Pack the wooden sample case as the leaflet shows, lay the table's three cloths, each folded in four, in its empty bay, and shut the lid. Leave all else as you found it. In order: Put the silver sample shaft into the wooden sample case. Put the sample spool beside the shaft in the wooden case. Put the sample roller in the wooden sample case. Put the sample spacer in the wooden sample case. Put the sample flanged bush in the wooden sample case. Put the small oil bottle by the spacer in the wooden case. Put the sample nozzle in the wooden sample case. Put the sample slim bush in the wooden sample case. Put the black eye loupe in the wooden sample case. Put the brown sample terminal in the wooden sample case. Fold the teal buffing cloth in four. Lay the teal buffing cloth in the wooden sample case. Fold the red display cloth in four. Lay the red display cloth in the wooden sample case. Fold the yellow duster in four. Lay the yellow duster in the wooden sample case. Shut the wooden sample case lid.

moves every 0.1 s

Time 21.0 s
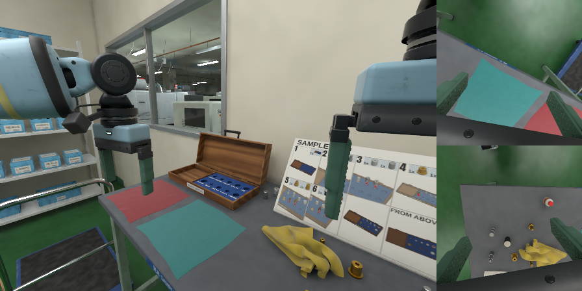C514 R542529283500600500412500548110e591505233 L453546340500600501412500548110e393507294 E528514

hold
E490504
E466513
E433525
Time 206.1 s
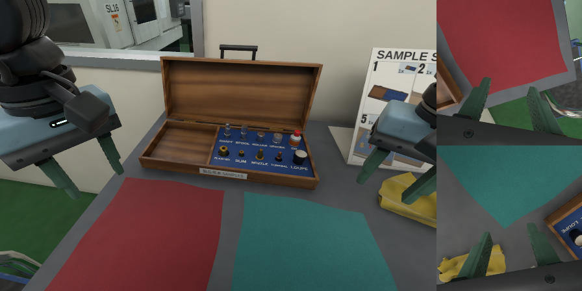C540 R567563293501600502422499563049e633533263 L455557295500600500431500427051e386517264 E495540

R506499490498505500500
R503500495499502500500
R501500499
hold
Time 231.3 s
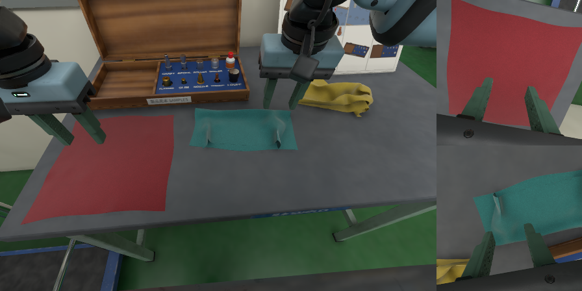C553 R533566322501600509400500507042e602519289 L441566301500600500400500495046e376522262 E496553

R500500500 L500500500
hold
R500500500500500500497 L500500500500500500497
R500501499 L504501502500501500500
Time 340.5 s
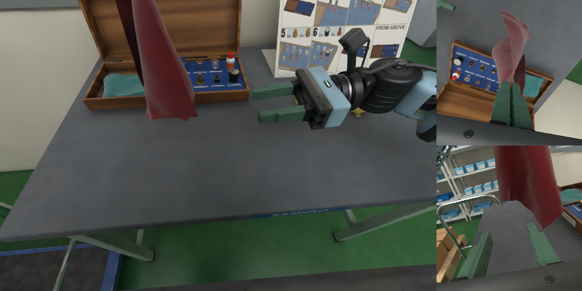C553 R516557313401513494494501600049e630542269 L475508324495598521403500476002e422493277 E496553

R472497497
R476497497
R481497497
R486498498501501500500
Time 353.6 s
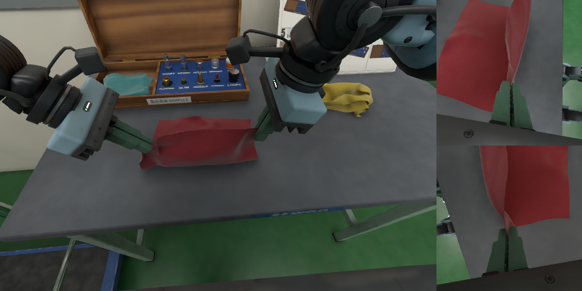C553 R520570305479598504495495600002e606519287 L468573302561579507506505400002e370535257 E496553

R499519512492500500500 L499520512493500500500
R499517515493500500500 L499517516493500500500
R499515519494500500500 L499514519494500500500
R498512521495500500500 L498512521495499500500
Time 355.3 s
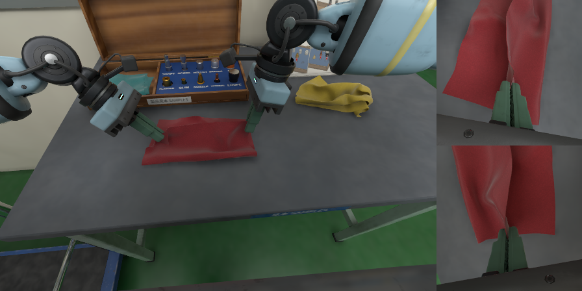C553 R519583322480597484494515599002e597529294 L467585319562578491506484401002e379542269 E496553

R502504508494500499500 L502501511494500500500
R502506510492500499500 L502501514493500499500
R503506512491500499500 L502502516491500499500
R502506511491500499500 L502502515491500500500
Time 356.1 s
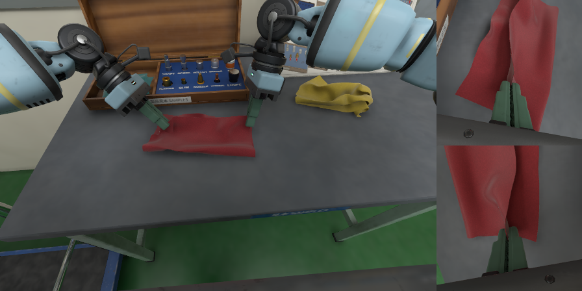C553 R521586329481592466495534594002e589534298 L469586329563574477506466406002e390543279 E496553

R500501501499500500500
hold
R500500500
hold
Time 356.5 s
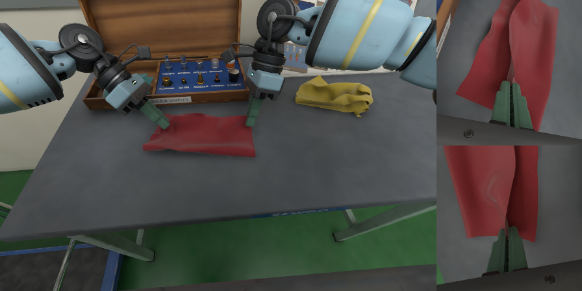C553 R521586329481592465495535594002e588534298 L469586329563574477506466406002e391544279 E496553

R500500500500500500528 L500501500500501500540
L500501500500501500540
L500500500500500500539
hold
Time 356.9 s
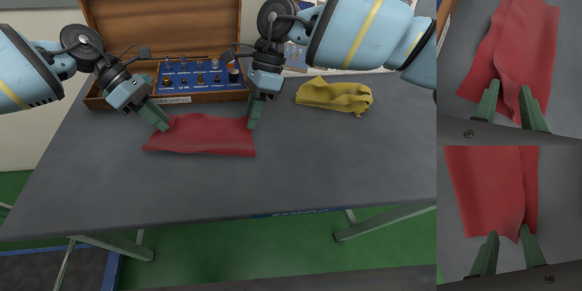C553 R521586329481592465495535594030e588534298 L469586329563574476505466406035e391544279 E496553

hold
hold
hold
hold
R500498501 L496498502
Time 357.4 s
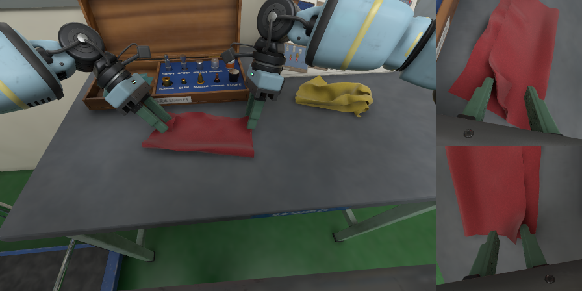C553 R521586329481592465495535594030e588534298 L469586329563574477505466406045e391543279 E496553

R501495502 L492493503
R502492503 L487485505
R502489504 L484480506
R503486505 L485480505501503501500
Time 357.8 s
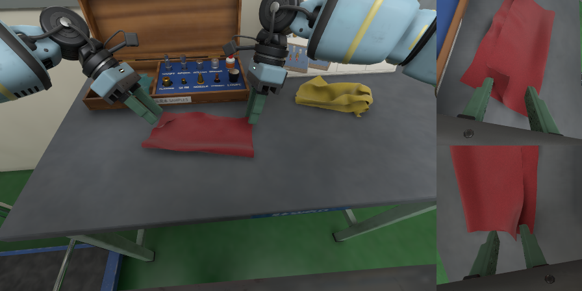C553 R521582331481592465495535594030e588533298 L463579331563574476505466406045e390541278 E496553

R504484506 L489482502504507502503
R507484506 L497487499506512504500
R508485506 L503492497507515505504
R511488506502499499500 L506494496508515506500
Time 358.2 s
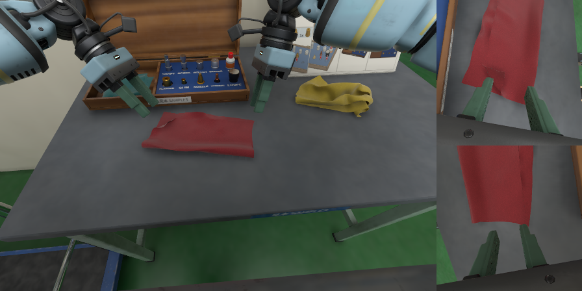C553 R524576333481592465494534594030e587530297 L462574331554580473490474404045e392537280 E496553

R514490506503498498500 L505494495509515506506e508487504
R517492505504497498500 L505494495508516505500e509487504
R519493505505497498500 L506495495508516505500
R520494505505498498500 L506495496508515506500
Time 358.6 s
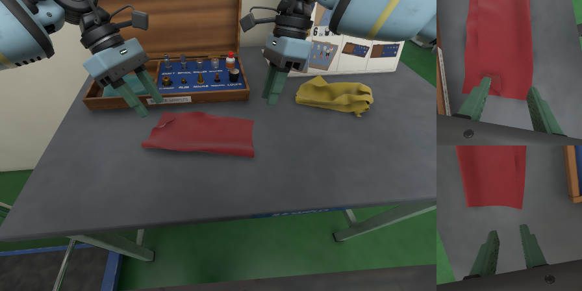C553 R532572335485594471492528596030e591527296 L464572329541587473469485406051e396532282 E496553

R520495504504498498503 L506494496508515506503
R521495505504498498500 L505494496508515505500
R520494505504497498500 L506494496508516505500
R520494504504497498500e512493493 L505493497509516505500
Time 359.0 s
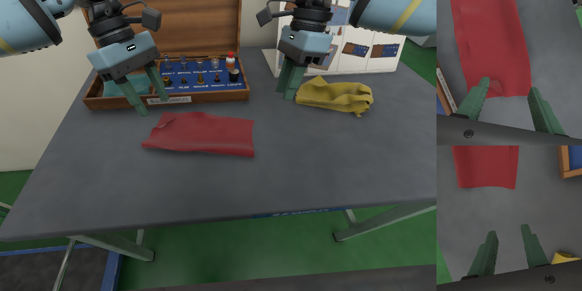C553 R540570337489596476489523597033e596525293 L467569327527593476449493414054e400528283 E496553

R520494504504498498500e511491493 L505494497509516505504
R521494505504498498500 L505494496508515506500
R520495505504497498500 L506494496508515506500
R520495505505497498500 L507493497508516505500
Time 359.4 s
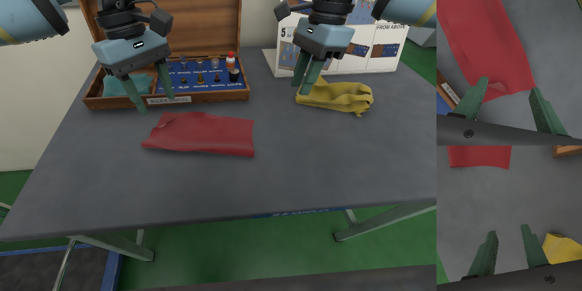C553 R549567339492598482486517597033e601522291 L469566325515597483431498428058e404524284 E496553

R520494504505498498500 L507494498508516505503
R520494504504498499500 L509496497507516504500
R520494504504498499500 L513498497506516503500
R520495505504498498500 L515499498505517502500e513494504
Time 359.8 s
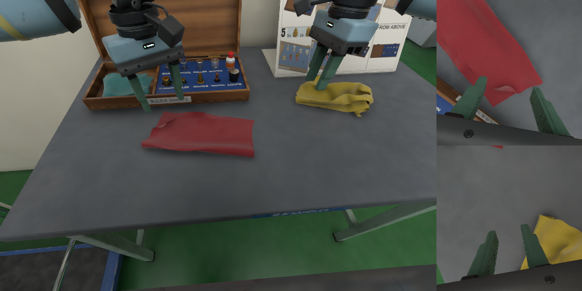C553 R557565340494599487483512598033e606521287 L473565325507599490417500444061e407522285 E496553

R520494505504498498500 L517499498504518501504e514494504
R520494505504497498500 L517500499504518501500
R520494504505497498500 L517501498504518502500
R520495504505498498500 L517500498503517502500
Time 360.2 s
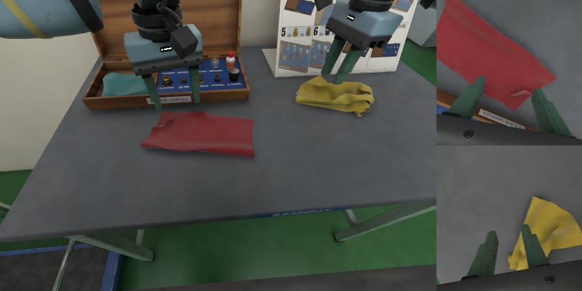C553 R566562342498600495480505598033e610520284 L481564323502600495404500471065e414520287 E496553

R519495504504498498503 L516500498503516501500
R516495504503498498500 L514500499503514501500
R512496503502499499500 L511500499503511501503
R509497502502499499500 L508500499502508500500
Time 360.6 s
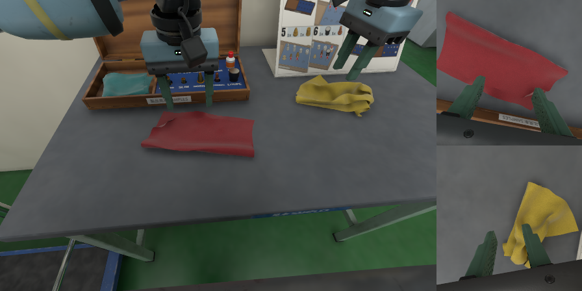C553 R573560344500600499478501597036e614520282 L486564323499600499401499490068e419519288 E496553

R507498501 L506500500501506500500
hold
L501500500
hold
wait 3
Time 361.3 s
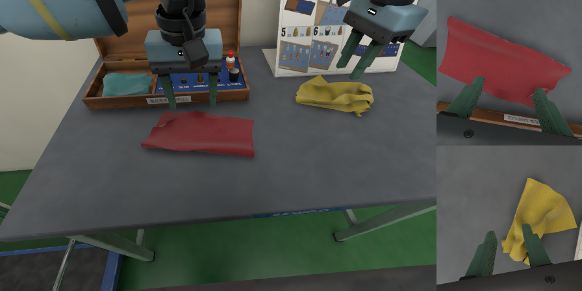C553 R574560344501600500477500597036e614520281 L487564323499600500400499494068e420519289 E496553

L500503500500501500500
L501505500500502500500
L502509500500503500500
L503512500500504500500
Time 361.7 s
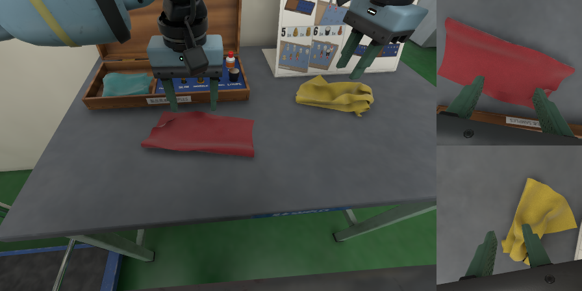C553 R574560344501600500477500597036e614520281 L488567323500600500400500497068e420521289 E496553

L503516500500505500500
L503518500501506500497
L504520500500506499500
L504521501500506499500
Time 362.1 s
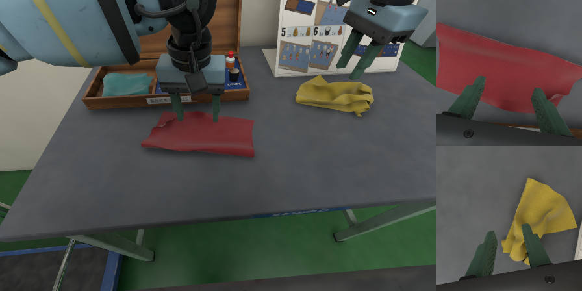C553 R574560344501600500477500597036e614520281 L490575323500600500400500506065e420525290 E496553

L503521501500506500500
L503521500500506500500
L502521500500504500500e501506501
L501520500e501506501
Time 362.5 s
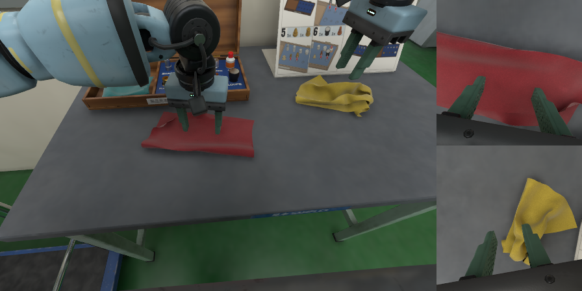C553 R574561344500600500477500597036e614520281 L491585323500600500401500513065e421530291 E496553

L500516500
L500515500
L500510500
L500506500
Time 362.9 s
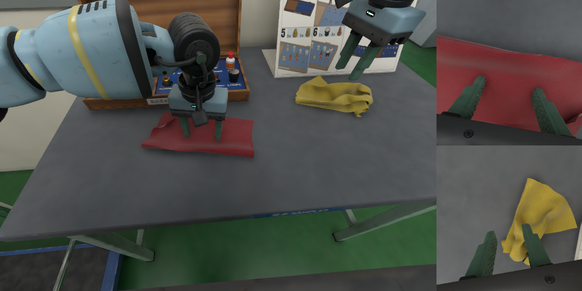C553 R574561344501600500477501597036e614520281 L491590323500600500401500513065e421533292 E496553

L500503500
hold
hold
L500503500500500500492
hold
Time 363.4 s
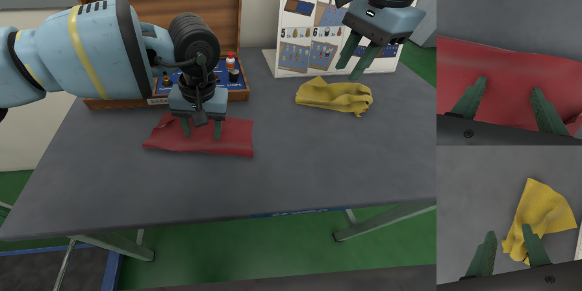C553 R574561344501600500477500597036e614520282 L491590324500600501401500513057e421533292 E496553

hold
L500503500500500500497
hold
hold
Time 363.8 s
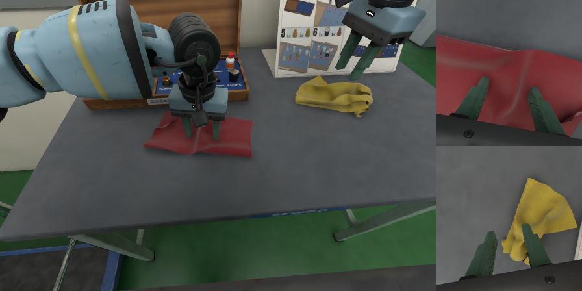C553 R574561344501600500477500597036e614520282 L491590324500600501401500513055e421533292 E496553

L500503500499500500493
hold
L500503500500500500497
hold
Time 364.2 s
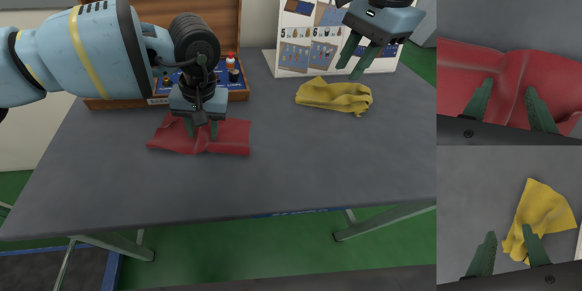C553 R574561344501600500477500597036e614520282 L491590324500600501401500513045e421533292 E496553

hold
L500503500500500500493
hold
hold
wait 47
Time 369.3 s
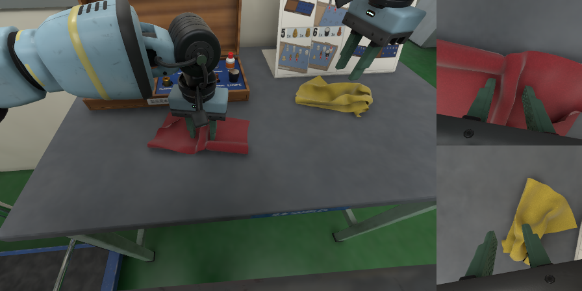C553 R574561344501600500477500597036e614520282 L491590324500600501401500513038e421533292 E496553

L499503500499500500490
hold
hold
hold
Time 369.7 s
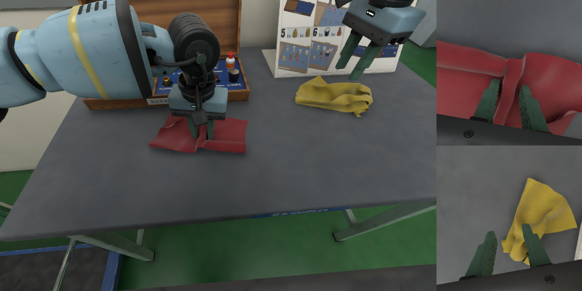C553 R574561344501600500477500597036e614520282 L491590324500600500401500513028e421533292 E496553

L500503500500500500490
hold
hold
hold
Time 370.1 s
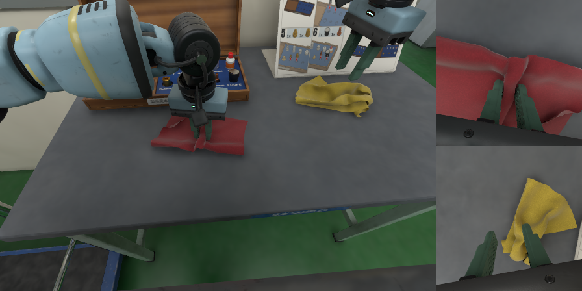C553 R574561344501600500477500597036e614520282 L491590324500600501401500513019e421533292 E496553

L500503499500500500491
hold
hold
L500503500499500500494
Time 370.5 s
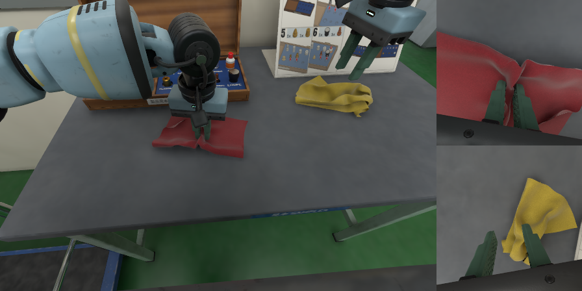C553 R574561344501600500477500597036e614520282 L491590324500600501401500513012e421533292 E496553

L500503500499500500494
L500503500500500500495
L500503500500500500495
hold
hold
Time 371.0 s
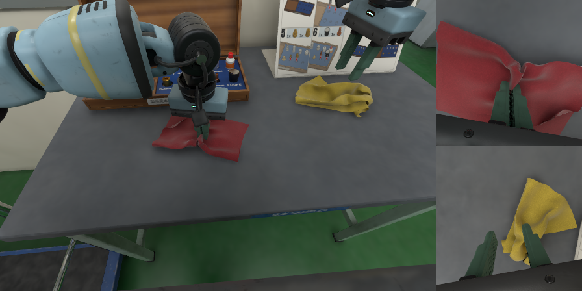C553 R574561344501600500477500597036e614520282 L491590324500600501401500513003e421533292 E496553

L499500500
L499497500
L500491500
L500485500
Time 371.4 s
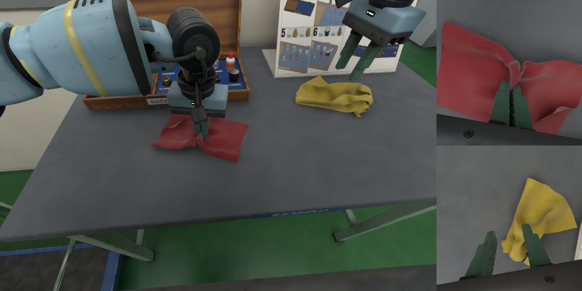C553 R574561344501600500477500597036e614520281 L491587324500600500401500513003e421532291 E496553

L500479500
L500475500
L500474500
L500473500
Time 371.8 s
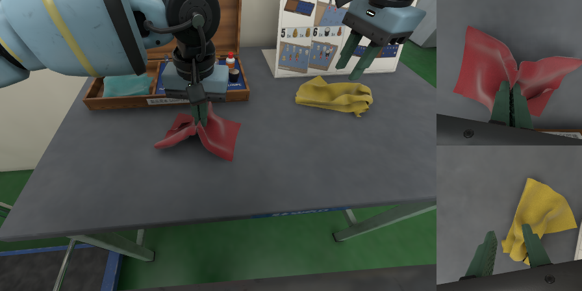C553 R574561344501600500477500597036e614520281 L491577324500600500401500513003e421527291 E496553

L499474500
L498475501500499500500
L497477501499497500500
L496478501499495500500
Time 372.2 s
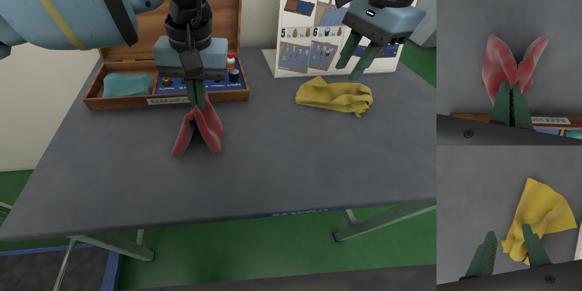C553 R574561344501600500477500597036e614520281 L490566324500600500400500510003e422522290 E496553

L494481501499493500500
L492482502498491500500
L491483503498490500500
L491485503498490500500e497489496
